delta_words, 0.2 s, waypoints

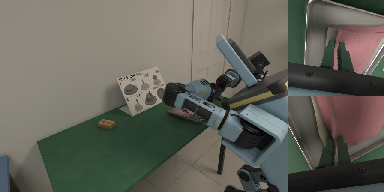R 439 565 1076, -32 90 29, -67 -44 60, 9. L 309 566 932, -32 90 29, -66 -43 61, 9. Base. Camera 1395, -4 40 92, 100 9 0

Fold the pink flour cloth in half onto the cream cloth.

R near 1 open 15 L up 1 tipaway 0 open 15 B500500500
